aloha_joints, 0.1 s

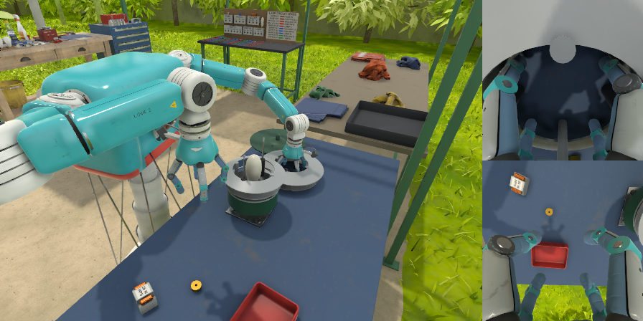R joints 84 75 -61 116 105 -98 26, 401 -287 312, 1 -1 -100, 83 56 0, 69, tips 0 -41 123, 41 0 123, 0 41 123, -41 0 123. L joints 68 43 -79 71 -97 73 -15, 538 253 31, -1 0 -100, 54 -84 -1, 112, tips 0 63 125, 63 0 126, 0 -63 126, -63 0 126. Torso joints 441. Base. Camera 629 -704 679, -26 80 -54, 95 31 1
[1.189, 0.749, -1.371, 1.245, -1.699, 1.269, -0.260, 0.89, 0.000, 0.063, 0.125, 0.063, 0.000, 0.126, 0.000, -0.063, 0.126, -0.063, 0.000, 0.126, 1.473, 1.317, -1.068, 2.019, 1.837, -1.702, 0.458, 0.55, 0.000, -0.041, 0.123, 0.041, 0.000, 0.123, 0.000, 0.041, 0.123, -0.041, 0.000, 0.123, 0.441, 0.000, 0.000, 0.000]

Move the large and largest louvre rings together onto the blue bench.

[1.183, 0.740, -1.374, 1.232, -1.703, 1.260, -0.263, 1.00, 0.000, 0.085, 0.116, 0.087, 0.000, 0.115, 0.000, -0.087, 0.115, -0.088, 0.000, 0.115, 1.473, 1.315, -1.068, 2.017, 1.837, -1.702, 0.458, 0.55, 0.000, -0.041, 0.123, 0.041, 0.000, 0.123, 0.000, 0.041, 0.123, -0.042, 0.000, 0.123, 0.441, 0.000, 0.000, 0.000]
